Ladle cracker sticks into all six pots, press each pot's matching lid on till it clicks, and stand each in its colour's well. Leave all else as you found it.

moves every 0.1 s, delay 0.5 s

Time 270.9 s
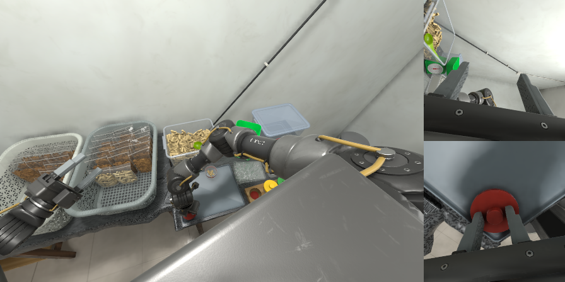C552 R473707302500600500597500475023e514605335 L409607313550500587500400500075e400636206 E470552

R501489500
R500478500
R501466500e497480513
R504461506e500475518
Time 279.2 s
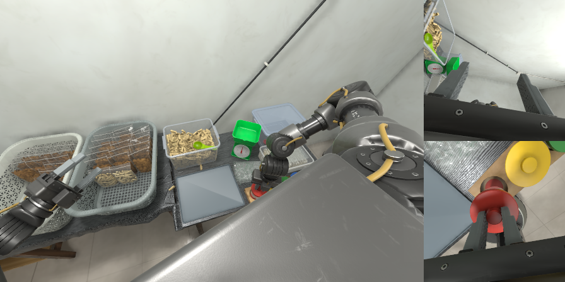C552 R556680320499600500597501474022e605576344 L409607313550500587500400500075e400636206 E470552

R502510506500500499500
R502516507
R502520505
R501522503
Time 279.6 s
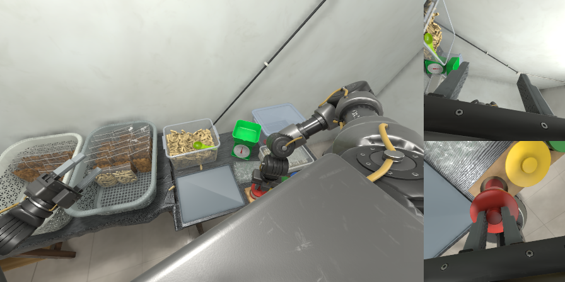C552 R556680320498600500597502474022e605576344 L409607313550500587500400500075e399636206 E470552

R500521501
R500515500
R500509500
hold
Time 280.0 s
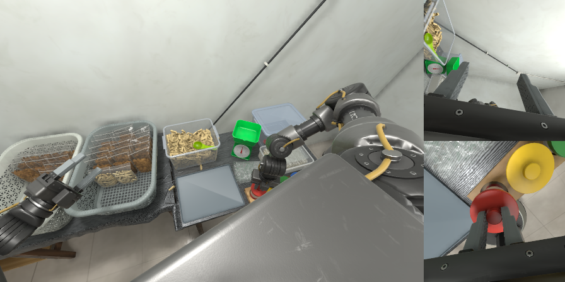C552 R557686322499600500597501474022e604578344 L409607313550500587500400500075e399636206 E470552

hold
hold
R500501500500500500512
hold
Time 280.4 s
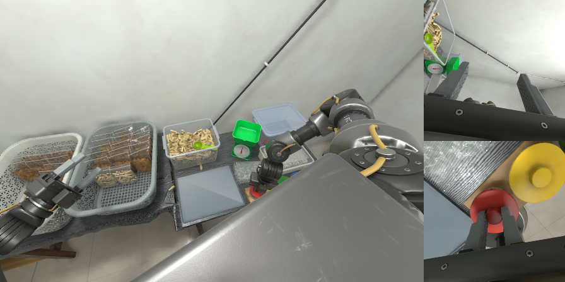C552 R557693323499600500597501474022e603582343 L409607313550500587500400500075e399636206 E470552

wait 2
R500499499
R500493499
R499485501501499500500
R492479505504498500500
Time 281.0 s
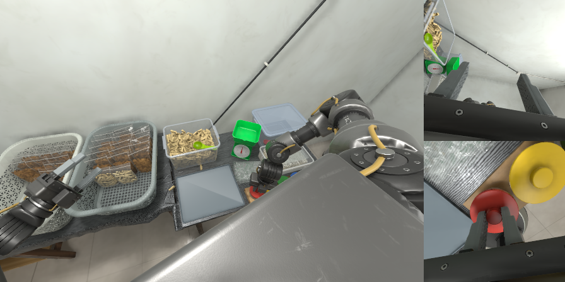C552 R557693323499600500597501474033e603582344 L409607313550500587500400500075e399636206 E470552

R482479508507496500500
R466488515512494500500
R454498520516491499500e444517521
R447504523519490499500e430522521
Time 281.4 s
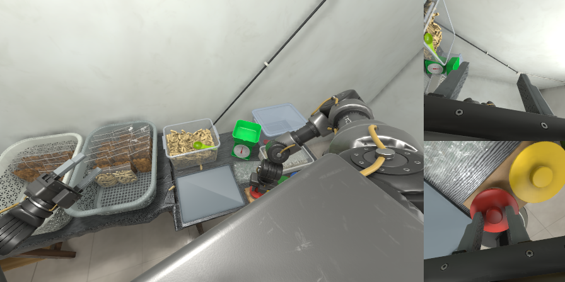C552 R557691323499600500597501474034e604581343 L409607313550500587500400500075e399636206 E470552

R445505524520490499500
R445505524521490499500
R444504524521489500500
R445504524521489500500
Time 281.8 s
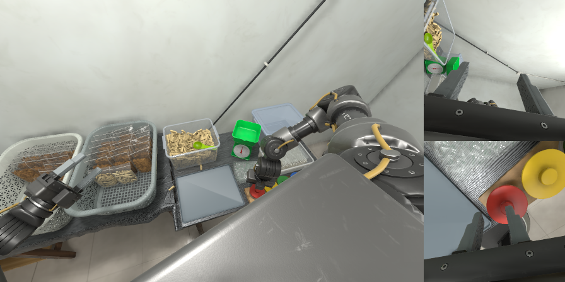C552 R547685327499599513598504481034e591583349 L409607313550500587500400500075e399636206 E470552

R445504524520490500500
R445504523520490499500e441520484
R446504523520490499500e449516483
R450507521519490499500e453508486
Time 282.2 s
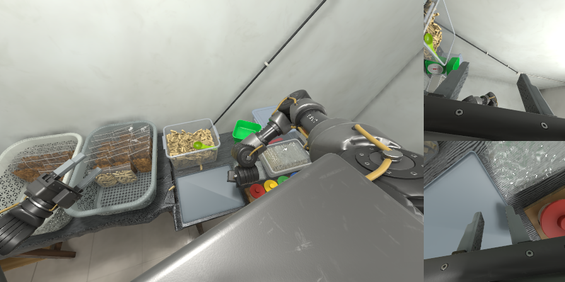C552 R523687338495591542600506499034e562592353 L409607313550500587500400500075e400636206 E470552

R459511520516492500500
R472518520511495500500
R485524519505498500500
R494522515501499500500e483497495
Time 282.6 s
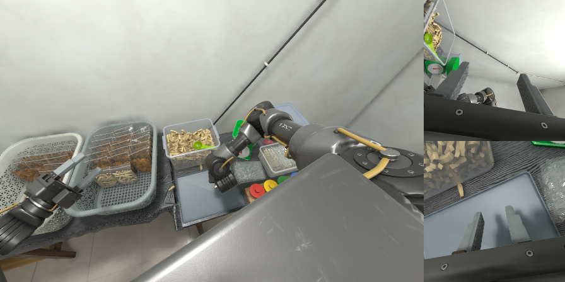C552 R503688346489578562599504513034e539600348 L409607313550500587500400500075e399636206 E470552

R497516509e498501499
R500509504
hold
R501500500
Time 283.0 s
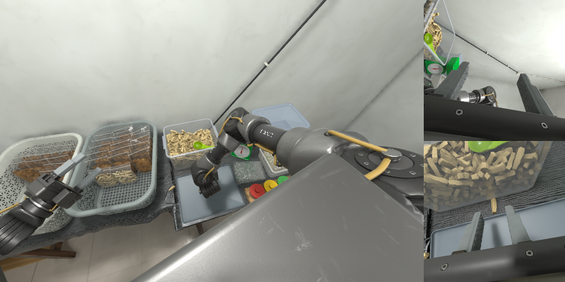C552 R488694355483565574597500523034e521599343 L409607313550500587500400500075e400636206 E470552

hold
hold
hold
hold
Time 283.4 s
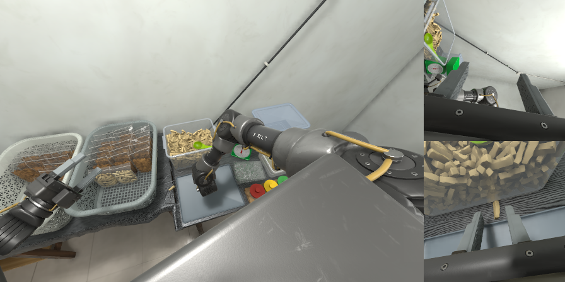C552 R486699358482564574597500523034e520599342 L409607313550500587500400500075e399636206 E470552

hold
hold
hold
hold
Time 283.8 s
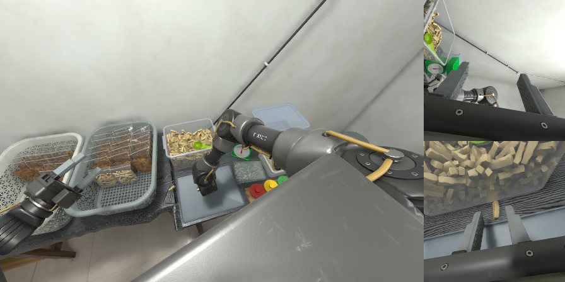C552 R487699358482565574597500523034e521599343 L409607313550500587500400500075e400636206 E470552

hold
R499504504500500500488
R498508509e499501498
R496511513e500503498
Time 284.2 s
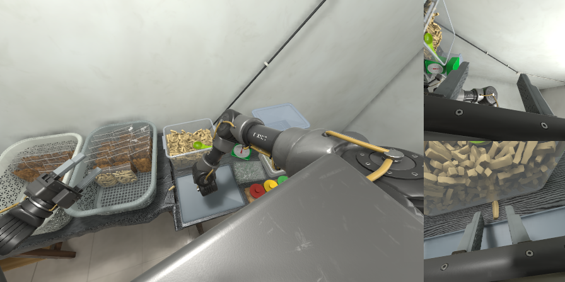C552 R487699358482565574597500523034e520599343 L409607313550500587500400500075e399636206 E470552

R496513515e501505497
R496512513e501505497
R498509510e501505497
R499507507e502505498
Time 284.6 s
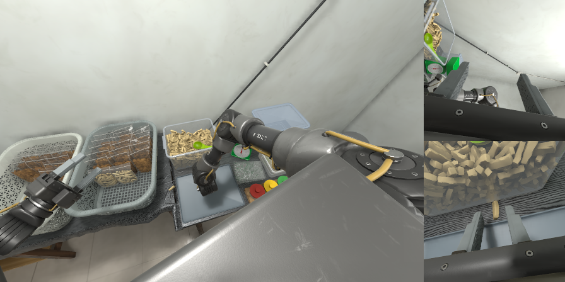C552 R486700359482565574597500523034e520599342 L409607313550500587500400500075e399636206 E470552

R498506505e502504498
hold
hold
hold
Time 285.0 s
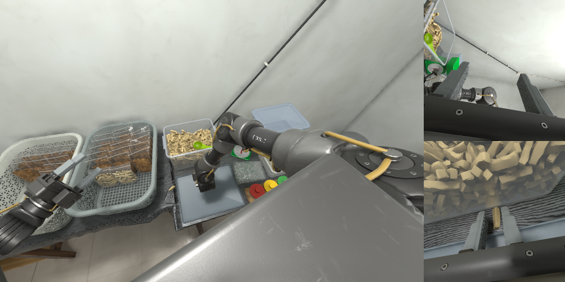C552 R485706365482564574597500523022e520601341 L409607313550500587500400500075e400636206 E470552

hold
hold
hold
hold
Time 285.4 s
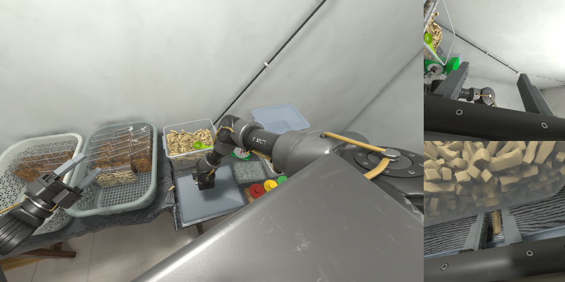C552 R484708367482565574597500523022e521602341 L409607313550500587500400500075e400636206 E470552

hold
hold
hold
hold
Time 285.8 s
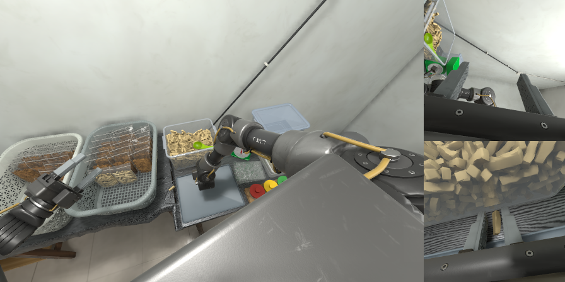C552 R484708367482565574597500523022e521602340 L409607313550500587500400500075e400636206 E470552

hold
hold
hold
hold
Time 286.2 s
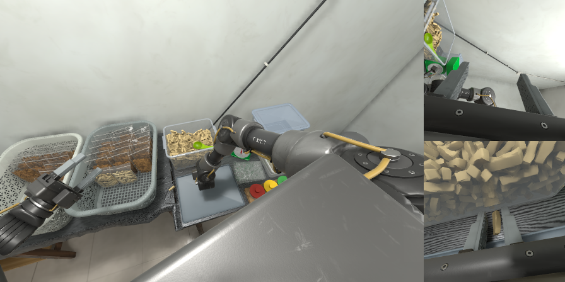C552 R484708367482565574597500523022e521602340 L409607313550500587500400500075e400636206 E470552

hold
hold
hold
hold
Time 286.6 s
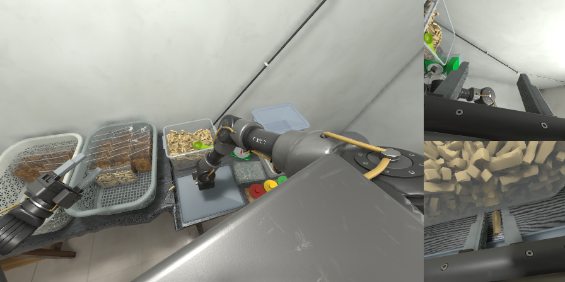C552 R484708367482565574597500523022e521602340 L409607313550500587500400500075e400636206 E470552

R501501498
R501502497e504504500
R501502497e505504500
R501501497500500500500
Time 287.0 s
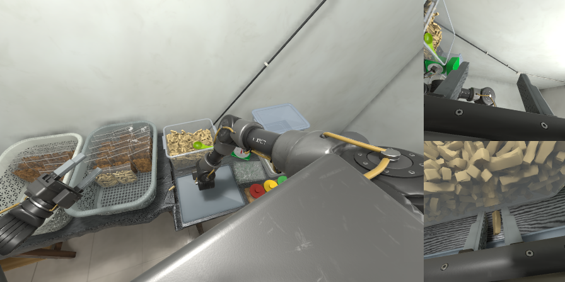C552 R484708367482565574597500523022e521602340 L409607313550500587500400500075e400636206 E470552

hold
hold
hold
hold
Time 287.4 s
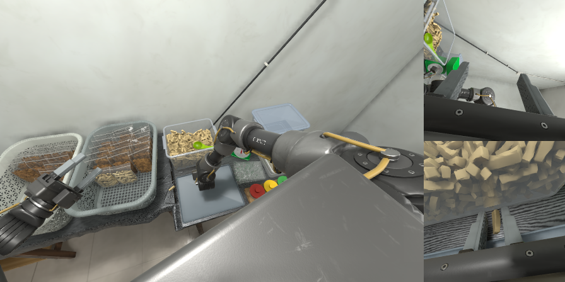C552 R484708366482564575597500523022e522603341 L409607313550500587500400500075e400636206 E470552

hold
hold
hold
hold
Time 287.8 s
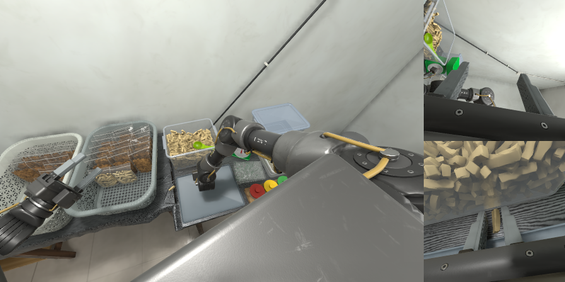C552 R485708366482564575597500523022e522603340 L409607313550500587500400500075e400636206 E470552

hold
hold
R501501499500500500484
hold
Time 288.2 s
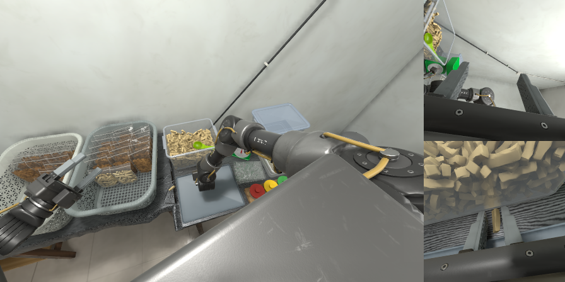C552 R484708366482564575597500523022e522603340 L409607313550500587500400500075e400636206 E470552

hold
R500501500499500500500
hold
hold
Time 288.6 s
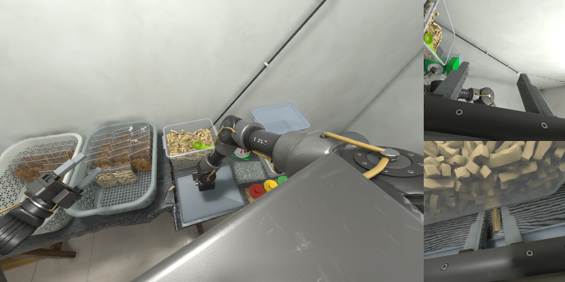C552 R484708366482564575597500523022e522603340 L409607313550500587500400500075e400636206 E470552

R500500500
R501498499
R502493495e508498505
R503486490e515497508
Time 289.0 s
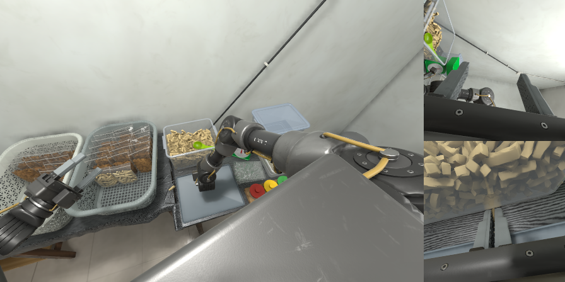C552 R485708366482564575597500523004e522603341 L409607313550500587500400500075e400636206 E470552

R505480483
R507474474
R507471469
R506474472
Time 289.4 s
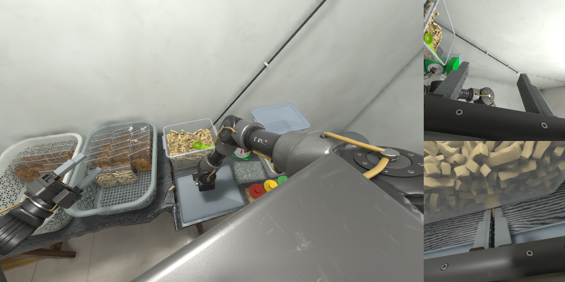C552 R485707365482564575597500523004e524603341 L409607313550500587500400500075e400636206 E470552

R505481480
R503490490
hold
hold
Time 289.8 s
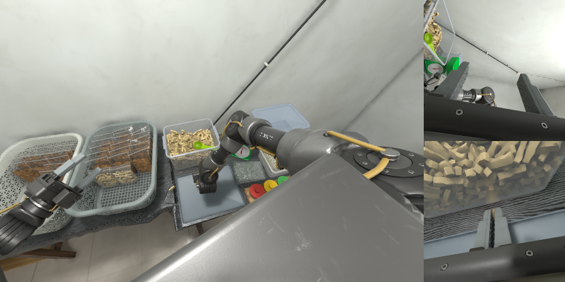C552 R487698357482564574597500523004e532602345 L409607313550500587500400500075e400636206 E470552

hold
hold
hold
hold
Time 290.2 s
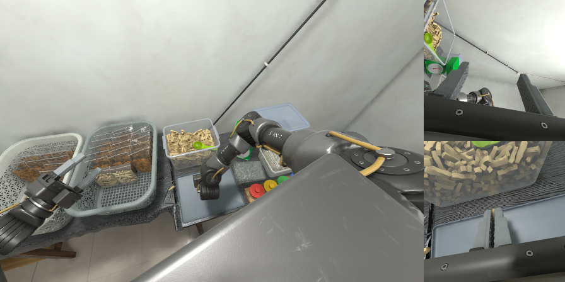C552 R488692350482564574597500523004e538605345 L409607313550500587500400500075e399636206 E470552

hold
hold
hold
hold
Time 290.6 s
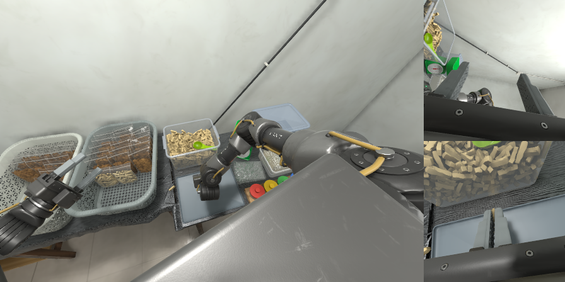C552 R489692350482564575597500523004e538605345 L409607313550500587500400500075e400636206 E470552

hold
hold
hold
hold
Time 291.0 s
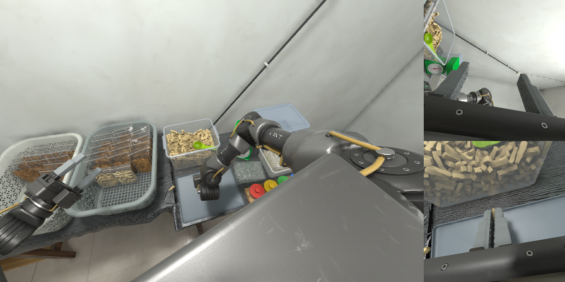C552 R489692350482564575597500523004e538605345 L409607313550500587500400500075e400636206 E470552

hold
R498494501497498499500
R496486503494495497500
R492473507489491495500
R488464509484488493500
R486456512481486492500e524477516
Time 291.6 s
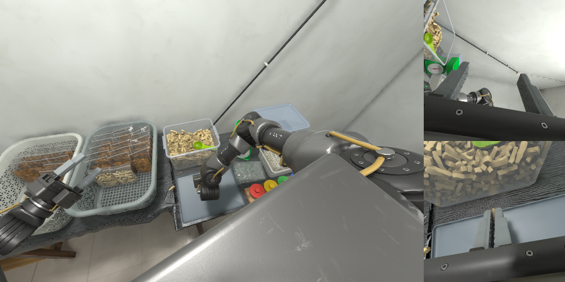C552 R488692350482564574597500524004e538605345 L409607313550500587500400500075e400636206 E470552

R487454512480485491500
R485454513481485491500
R483458516483487491500
R477469522487490494500
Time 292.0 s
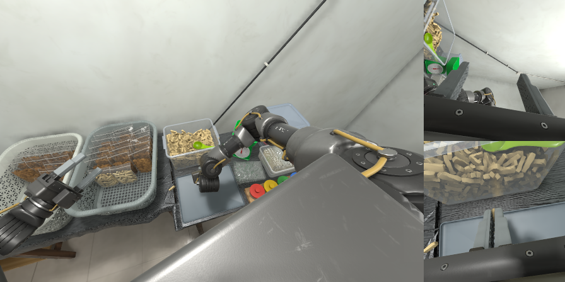C552 R485680353479578559593498537004e547599350 L409607313550500587500400500075e400636206 E470552

R471481529492494496500
R466492535496497498500
R464498538
R468505535
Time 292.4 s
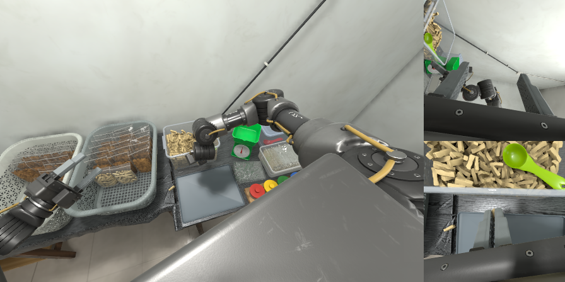C552 R480664358479591536585499553004e549584357 L409607313550500587500400500075e400636206 E470552

R473512529
R483521521
R492529515
R497533510
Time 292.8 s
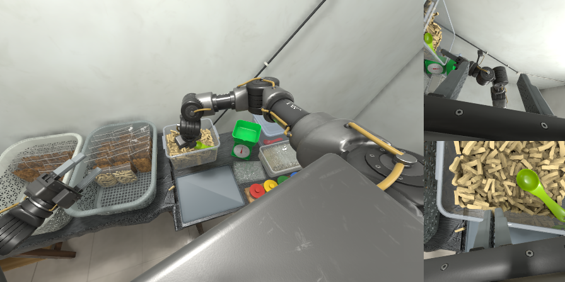C552 R467659371481594527581500558004e539578358 L409607313550500587500400500075e399636206 E470552

R498532509
R499525506
R500517504
R500508501
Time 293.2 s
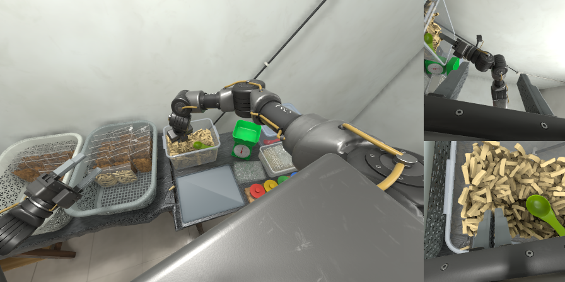C552 R459667380481594527581500558004e530581355 L409607313550500587500400500075e400636206 E470552

hold
hold
hold
hold
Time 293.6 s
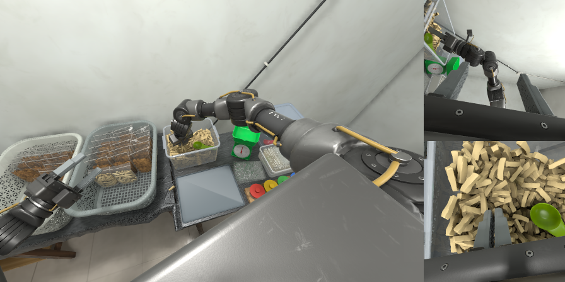C552 R458677383480594527582500558004e527586351 L409607313550500587500400500075e400636206 E470552

hold
hold
hold
hold
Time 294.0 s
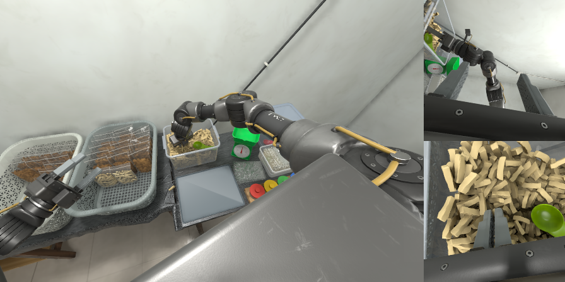C552 R458678383480594528582500558004e527587351 L409607313550500587500400500075e399636206 E470552

hold
hold
hold
hold
hold
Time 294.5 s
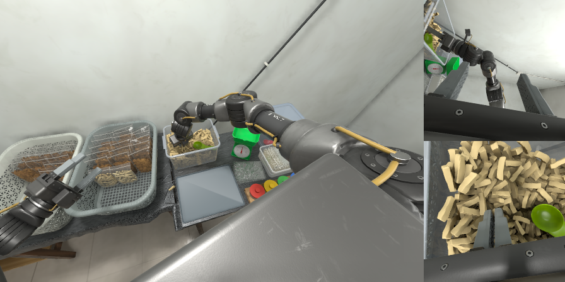C552 R458678383480594528582500558004e527587351 L409607313550500587500400500075e399636206 E470552

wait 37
R500500500500500500520
hold
hold
hold
R500497500
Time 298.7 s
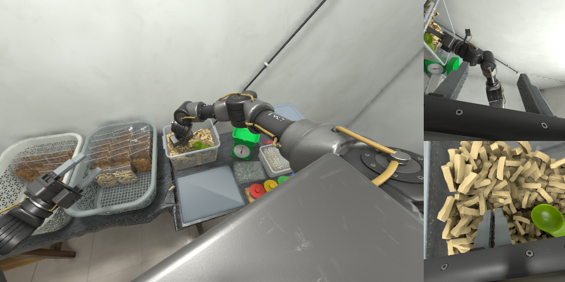C552 R458678383480594528582500558004e527587351 L409607313550500587500400500075e399636206 E470552

R501491498
R501481496
R502468493500501500500
R502461490499503500500
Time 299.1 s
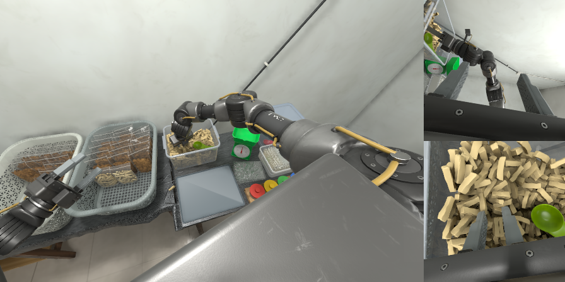C552 R458678383480594528582500558024e527587351 L409607313550500587500400500075e400636206 E470552

R503464486497509499500
R503475480494517498500
R503486476491525497500e479489497
R503496472489531496500e474486495
